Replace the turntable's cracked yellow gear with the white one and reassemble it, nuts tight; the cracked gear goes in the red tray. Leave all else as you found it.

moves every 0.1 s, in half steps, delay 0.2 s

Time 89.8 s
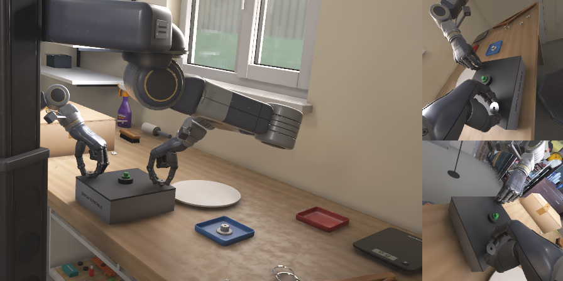C512 R475604569500600500404501529019t515530624i524564625m506563625r490540563l479539557e542544500 L421604573500600500400500509019t515471624i524436625m506437625r490460563l479460557e330573544

Rt500509498r500500497l500500498 Lr500500497l500499498
hold
R498498500500496500500r500501497l500501498 L500498498500496500500r500499497l500500498
R498500500500462500500 L500500498500462500500
R500500498500420500500e471498569 L498502498500420500500l500499498
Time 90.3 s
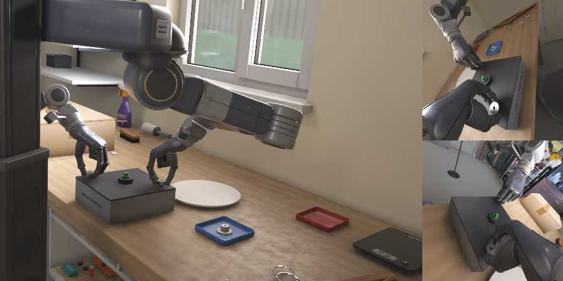C512 R475604569500600500404500529019t515529624i524564625m506563625r490540559l479540553e542544500 L421604573500600500400500509019t515471624i524437626m507437625r491460560l479459554e330573544

R498498498500398500500i499495499r499501499l500501499 L498500496500398500500
R498498500500396500500t500511497i499494498m500494498e450486594 L500500498500396500500r499499499l500499499
R498498500500426500500t501513496r499501499l500501499 L500496498500426500500
R500494500500468500500i499494498r500502499 L500492498502468500500
R500494498m500494498 L500494498r500498499l500500499
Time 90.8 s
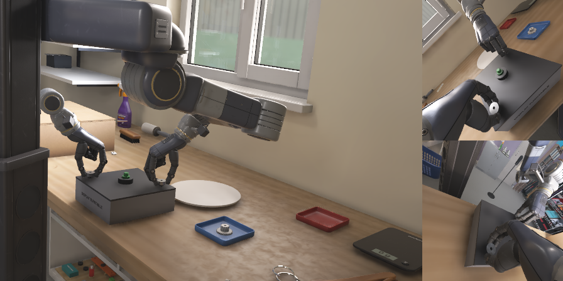C512 R474604569500600500408500461019t515529624i524564625m506563625r490542557l478542552e534543517 L421605573500600499418500443018t515471624i524437626m507437625r490459557l478458552e335584529

R498494498t500509498i499495499m500495499 L500496498
Rt500508498 L500496498
R500498498m500495498
R500498498
hold
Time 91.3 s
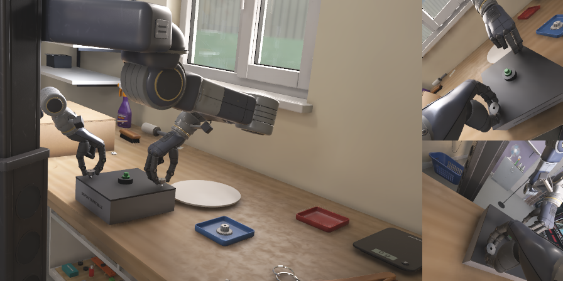C512 R474603569500600500414500448019t515529624i524564625m506563626r490543556l478542551e532542521 L421603573500600500427500432018t515471624i524437626m507437625r490457556l478458551e338586527

Lt503487497
hold
hold
R500488496500506500500 L494486504
R502472492500512500500 L485472513
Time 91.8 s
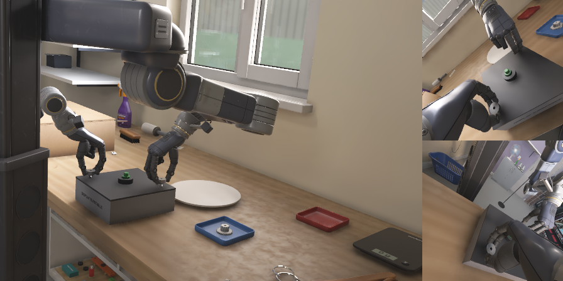C512 R474603569500600500414500448019t515529624i524564625m506563626r490543556l478542551e532542521 L421603573500600500427500432019t516471625i524437626m507438625r490457556l478458551e338586527

R507474478500522500500 L469484533500502500500e494494506
R509488462500530500500e536496443 L454512552
R514502455500534500500e537504431 L452544554500502500500
R514512455500536500500e533512425 L460570542
R514520457500538500500e527516423 L475580527500502500500
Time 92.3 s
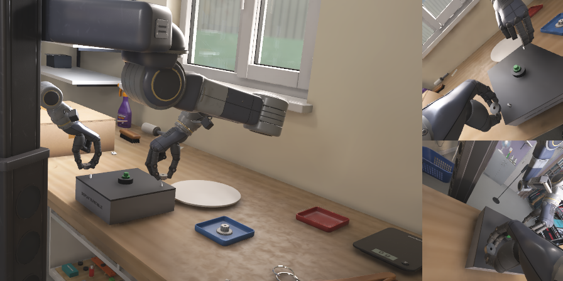C512 R476599564501600500407500462019t515529624i524564625m506563626r490543556l478542551e537540513 L415601581500600500426500433019t516471625i524437626m507438625r490457556l478458551e336584528

R514524457500536500500e521516423 L487576514500504500500
R514526459500536500500e515516425 L496558504t500487496m499505498
R514528461500536500500e511516424 L498538500
R511530462502536500500e507514426 L498522498
R511532462500536500500e503512426 L498510498
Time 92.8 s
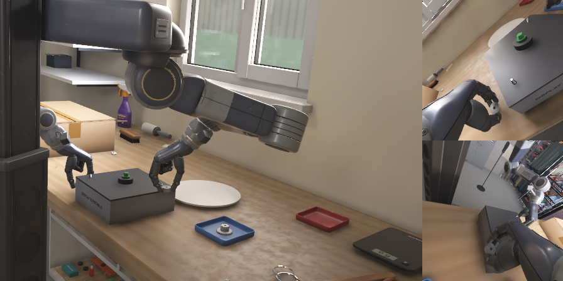C512 R480605553501600500400501497019t515529624i524564625m506563626r490543556l478542551e544544492 L409621588500600499424500435019t516471625i524437626m506438625r490457556l478458551e333584520

R511534464500536500500e497514430
R509536468500536500500e493516434
R507538472500534500500e490514442
R507538480500532500500e490512452
R504534488500524500500e491512470
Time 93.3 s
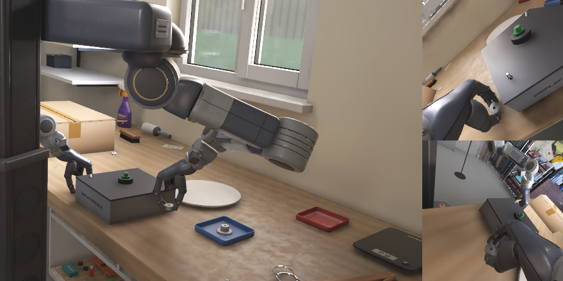C512 R483614543500600500405500531019t515529624i524564625m506563626r490543556l478542551e544548472 L409624588500600500424500435018t515471624i524437626m506438625r490457556l478458551e333584519

R500528494500512500500
R498520496
R500512498
Rt499509498m500496499
hold
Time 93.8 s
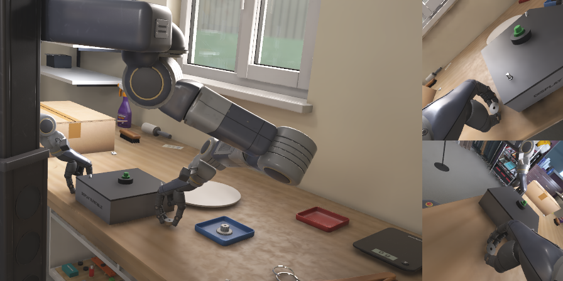C512 R484623540500600500412500548019t515529624i524564625m506563626r490543556l478542551e542552464 L409624588500600500424500435018t515471624i524437626m506438625r490457556l478458551e333584519

hold
R498500500t500506499i500497499m500497499 Lt501491498i499505499m500503499
Rt501501500i500499500m500499500 Lt500498500i500501500m500501500
R498498498502502500500t501499500i500501500m500501500 Lt500501500i500499500m500499500
R500498498t501498500i500503500m500503500 Lt500502500i500498500m500498500
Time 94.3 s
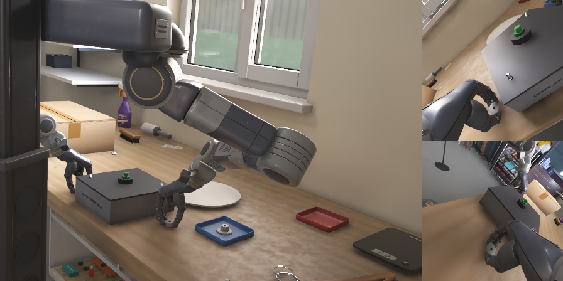C512 R484624540500600500412500548019t514529624i524564625m506564626r490543556l478542551e542552465 L409624588500600500424500435019t515471624i524437626m506437625r490457556l478458551e333584519

R500498498500500500500t500497500i500504500m500504500 Lt500503500i500496500m500496500
Rt500495500i500505500m500506500r500499501l500500501 Lt500505500i500494500m500494500r500500501l500500501
Rt500492500i500509500m500510499r500498504l501498503 Lt500508500i500490500m500490500r500502504l500502504
Rt501493500m500507499r500499503l501497504 Lr500501503l500501503
Rr500499506l500499504 Lr500502506l501502505
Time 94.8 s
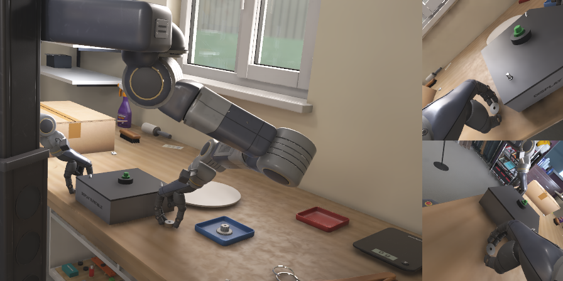C512 R484624540500600500412500548028t514525625i524568625m506568626r490543556l478542551e542552464 L409624588500600500424500435028t515475625i525432626m506433626r490457556l478458551e333584519

Rl500500503 Li499499500r500501504l501500503
Rr500500502l500500503 Lr500500504l500500503
Rr500500502 Lr500500502l500500502
Rr500500502l500500502 Lr500500502
Lr500500502l501500501
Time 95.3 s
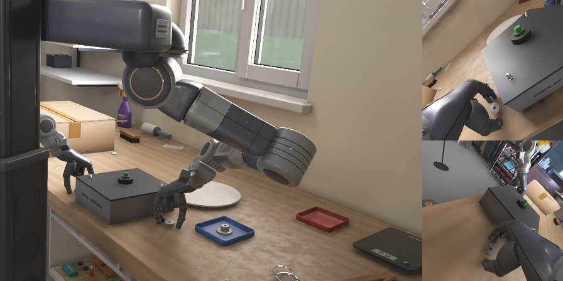C512 R484624540500600500412500548042t515518625i524575625m506575625r490541563l478540557e542552464 L409624588500600500424500435042t515481625i524424626m506425626r490459563l478460557e333584519

Rr500500502 Lr500500502l501500501
Rl501499501 L500498498
R498492500t500495500i500506500m500506500r500499501 L500492498l500501501
R498472498500504500500t500492500i500508500m500508500 L498476498
R496450500500510500500 L488460496500502500500
R488434508500520500500 L470444491500506500500
R477426517500528500500 L457436486500508500500
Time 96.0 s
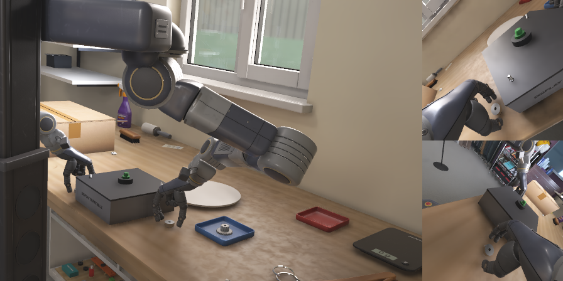C512 R484621540500600500413500549051t515514625i524580625m506580625r490540566l479539560e542551464 L409621588500600500424500435042t515482625i524424626m506425626r490459566l479461560e332584520

R465430527500532500500 L451432484500508500500
R455438534500534500500 L455436484500508500500
R448446540500534500500 L464450489500506500500
R444454546500534500500 L476468491500504500500
R440462550500536500500 L488484496
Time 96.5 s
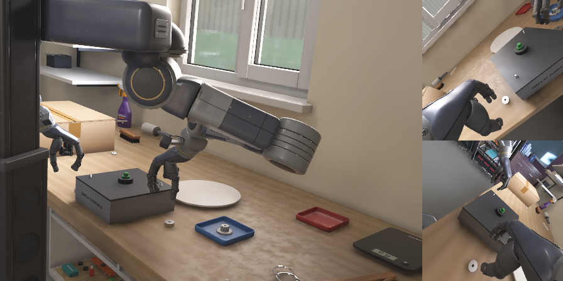C512 R477603546500600500428500570058t515510625i524583625m506583625r490540566l479539560e544547469 L399605585500600500420500440042t515482625i524424626m506425626r490459566l478461560e323577519

R438470550502536502500
R436480550502534502500
R436492552500534500500e449528614
R436506552500536500500e440528606
R442522546502534500500e439530582
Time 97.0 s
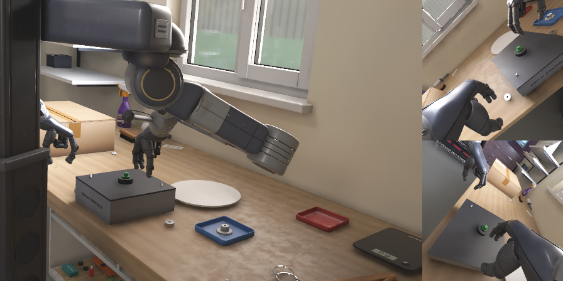C512 R460593560500600500454500589058t515510625i524583625m506583625r490540566l479539560e538557496 L395600584500600500419500441042t515482625i524424626m506425626r490459566l478461560e321575519

R461538528502526500500
R481546513500518500500
R494542502500510500500
R500532498
R502516498
